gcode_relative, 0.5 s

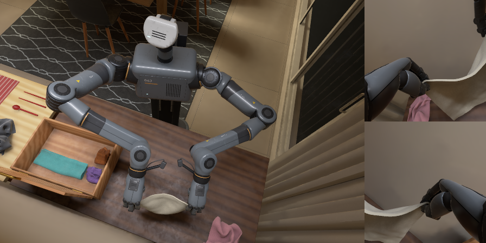R 644 -52 1129, 28 -4 -96, 95 -13 28, 0, tips 16 43 122, 24 54 124, 6 55 124, -13 49 121. L 634 156 1104, 23 -10 -97, -97 -1 -23, 0, tips 17 -42 122, 24 -56 125, 6 -56 125, -13 -49 121. Base. Camera 752 59 2074, -45 4 -89, -6 100 8

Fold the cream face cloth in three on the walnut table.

T1 G91 G1 X0.2 Y-4.6 Z-14.9 A0.1 B-0.4 C3.9 S0.0
T2 G91 G1 X5.6 Y-2.0 Z3.4 A4.9 B-0.8 C-0.6 S0.0
